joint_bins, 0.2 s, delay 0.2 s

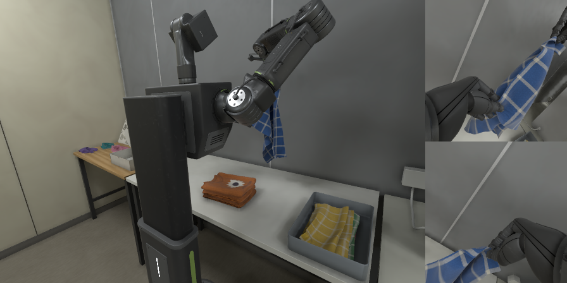R joints 148 31 -121 104 92 -70 76, 535 -121 557, 16 -2 -99, 97 -16 16, 0, tips 14 28 105, 18 40 105, 4 41 107, -10 38 102, -23 40 91. L joints 98 46 -115 116 145 9 22, 492 -18 367, -17 -93 -32, -98 18 -1, 0, tips 14 -38 105, 19 -45 106, 3 -38 105, -11 -39 102, -23 -40 92. Torso joints 811. Base. Camera -469 -522 547, 75 61 -25, 62 -78 -6

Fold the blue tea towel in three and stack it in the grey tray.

127 128 129 130 127 129 131 0 128 128 128 128 128 128 128 128 128 128 128 128 128 128 128 162 125 100 130 133 121 127 0 128 128 128 128 128 128 128 128 128 128 128 128 128 128 128 128 128 128 128
